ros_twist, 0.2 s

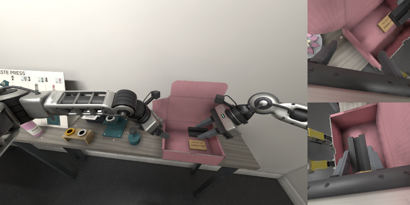R 393 -155 118, 1 64 -77, 100 -2 0, 39. L 402 11 116, 29 -48 -83, -82 -56 4, 96. Base. Head 6 39. Camera 125 8 473, 77 8 -63, 10 -100 0

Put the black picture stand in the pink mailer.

right_twist: {linear: {x: 0.007, y: 0.215, z: -0.018}, angular: {x: 0.00, y: 0.00, z: 0.00}}
right_gripper: {position: 0.024}
left_twist: {linear: {x: 0.051, y: 0.168, z: -0.005}, angular: {x: 0.17, y: 0.10, z: 0.62}}
left_gripper: {position: 0.103}
cmd_vel: {linear: {x: 0.000, y: 0.000}, angular: {z: 0.00}}
head: {pan: 0.00, tilt: 0.00}
